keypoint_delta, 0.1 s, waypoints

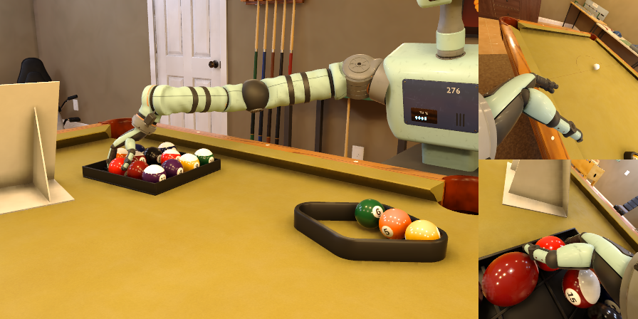R -291 359 1180, 6 97 -25, -99 10 13, 30, tips 66 22 90, 18 73 105, 4 55 105. L 797 106 825, -81 47 -36, -54 -35 76, 81, tips 13 10 103, 18 -89 104, 3 -89 105. Base. Camera 379, 0 27 96, 100 0 0

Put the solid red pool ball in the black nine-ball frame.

R500500500493501501506499499t493503505i500495500m500497500 L500500500 B500500500
